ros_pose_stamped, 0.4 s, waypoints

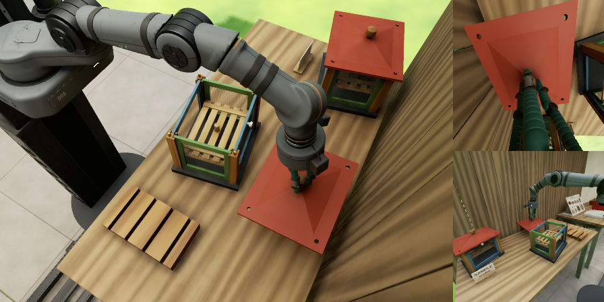R 754 134 924, 18 4 -98, -82 -54 -17, 28. Base. Camera 784 -265 1680, -27 43 -86, 86 51 -1
pose: {position: {x: 0.7543, y: 0.1336, z: 0.9240}, orientation: {x: -0.876, y: 0.474, z: -0.068, w: 0.060}}
gripper: {position: 0.0284}
base: {forward: 0.0000, left: 0.0000, turn_left: 0.000}

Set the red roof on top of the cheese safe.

pose: {position: {x: 0.7261, y: 0.1395, z: 1.0185}, orientation: {x: -0.880, y: 0.467, z: -0.067, w: 0.060}}
gripper: {position: 0.0000}
base: {forward: 0.0000, left: 0.0001, turn_left: 0.000}
